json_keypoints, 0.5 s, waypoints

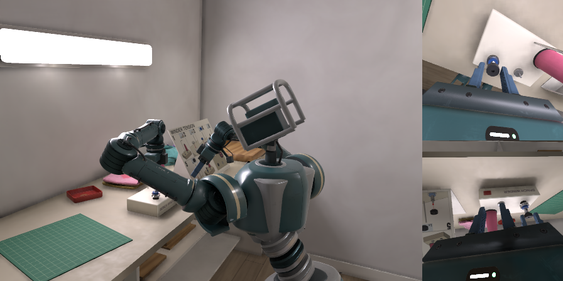R 367 44 133, 42 33 -85, -62 78 0, 31. L 400 210 118, 0 0 -100, 61 -79 0, 35. Base. Camera -648 864 553, 73 -65 -21, -66 -75 3
{"right": {"points": [317.1, 4.5, 235.0, 382.8, 23.9, 133.4, 351.4, 63.5, 133.2]}, "left": {"points": [400.3, 210.4, 238.0, 417.1, 188.4, 118.0, 383.1, 232.1, 118.0]}, "base": [0.0, 0.0, 0.000]}

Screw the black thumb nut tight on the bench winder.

{"right": {"points": [317.3, 4.6, 235.0, 383.1, 24.0, 133.3, 351.6, 63.6, 133.1]}, "left": {"points": [399.8, 210.3, 238.0, 427.5, 213.5, 118.0, 372.5, 206.5, 118.0]}}
